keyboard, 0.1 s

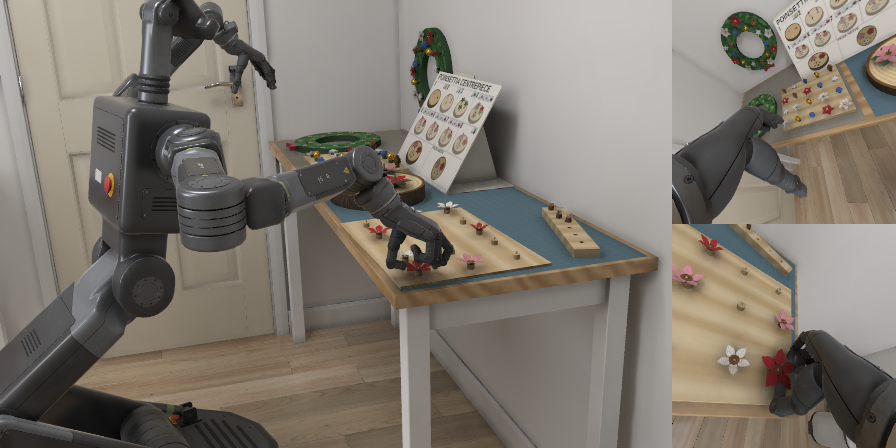R 126 483 1210, 0 100 0, 100 0 -6, 27, tips 16 18 107, 16 76 108, 6 43 74, -10 41 66, -22 39 60. L -243 236 2043, 0 100 0, -85 0 -52, 96, tips 15 12 123, 21 -106 124, 4 -106 125, -13 -107 122, -28 -104 102. Base. Camera 501, -2 30 95, 100 5 0

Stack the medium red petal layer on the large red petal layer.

R> x10
